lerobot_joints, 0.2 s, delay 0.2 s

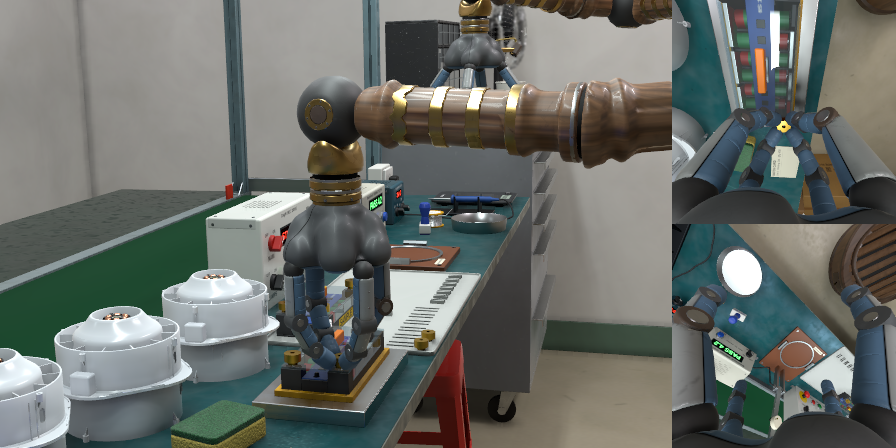R joints 64 89 -84 112 91 -96 -42, 621 -347 275, 0 0 -100, 0 100 0, 195, tips 0 -110 179, 109 0 179, 0 109 179, -109 0 179. L joints 81 69 -87 88 69 -92 55, 606 642 77, 0 0 -100, -67 -75 0, 14, tips 0 17 179, 17 -1 178, 0 -17 178, -17 0 178. Torso joints 291. Base. Camera 272 1627 426, 32 -93 -18, -95 -32 -3
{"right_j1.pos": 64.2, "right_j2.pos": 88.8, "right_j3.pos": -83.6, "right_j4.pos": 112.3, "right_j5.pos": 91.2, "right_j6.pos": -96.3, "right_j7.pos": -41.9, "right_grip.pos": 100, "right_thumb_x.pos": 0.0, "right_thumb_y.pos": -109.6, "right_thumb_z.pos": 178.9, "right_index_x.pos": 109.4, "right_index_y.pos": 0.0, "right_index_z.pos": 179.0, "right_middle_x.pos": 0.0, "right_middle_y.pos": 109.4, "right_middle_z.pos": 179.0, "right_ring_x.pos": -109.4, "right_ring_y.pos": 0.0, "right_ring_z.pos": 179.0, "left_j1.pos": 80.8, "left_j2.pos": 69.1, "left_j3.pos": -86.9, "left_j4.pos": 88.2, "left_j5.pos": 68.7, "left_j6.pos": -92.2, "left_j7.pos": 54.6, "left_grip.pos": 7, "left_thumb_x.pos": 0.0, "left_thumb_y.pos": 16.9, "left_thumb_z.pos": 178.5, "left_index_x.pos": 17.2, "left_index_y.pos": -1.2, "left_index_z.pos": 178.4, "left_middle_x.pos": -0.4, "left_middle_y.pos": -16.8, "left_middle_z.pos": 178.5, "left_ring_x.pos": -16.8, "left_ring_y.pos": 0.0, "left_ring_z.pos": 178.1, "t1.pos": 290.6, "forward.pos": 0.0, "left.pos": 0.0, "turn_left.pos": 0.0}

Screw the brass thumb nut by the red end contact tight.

{"right_j1.pos": 64.2, "right_j2.pos": 88.8, "right_j3.pos": -83.6, "right_j4.pos": 112.3, "right_j5.pos": 91.2, "right_j6.pos": -96.2, "right_j7.pos": -41.9, "right_grip.pos": 100, "right_thumb_x.pos": 0.0, "right_thumb_y.pos": -109.6, "right_thumb_z.pos": 178.9, "right_index_x.pos": 109.4, "right_index_y.pos": 0.0, "right_index_z.pos": 179.0, "right_middle_x.pos": 0.0, "right_middle_y.pos": 109.4, "right_middle_z.pos": 179.0, "right_ring_x.pos": -109.4, "right_ring_y.pos": 0.0, "right_ring_z.pos": 179.0, "left_j1.pos": 80.9, "left_j2.pos": 72.6, "left_j3.pos": -90.8, "left_j4.pos": 88.2, "left_j5.pos": 72.3, "left_j6.pos": -88.6, "left_j7.pos": 12.3, "left_grip.pos": 0, "left_thumb_x.pos": 0.0, "left_thumb_y.pos": 8.0, "left_thumb_z.pos": 173.6, "left_index_x.pos": 4.2, "left_index_y.pos": 0.2, "left_index_z.pos": 171.2, "left_middle_x.pos": 0.4, "left_middle_y.pos": -3.6, "left_middle_z.pos": 171.0, "left_ring_x.pos": -4.1, "left_ring_y.pos": -0.4, "left_ring_z.pos": 170.9, "t1.pos": 290.9, "forward.pos": 0.0, "left.pos": -0.2, "turn_left.pos": 0.0}
